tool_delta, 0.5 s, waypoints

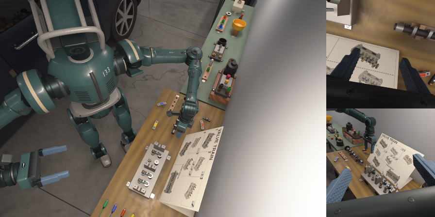R -278 652 185, 91 17 37, 41 -38 -83, 110. L 184 913 443, -1 100 -5, 41 6 91, 72. Base. Camera 1903, 8 84 53, 100 -9 0

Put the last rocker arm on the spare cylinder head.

R500500500 L444625529485496428500
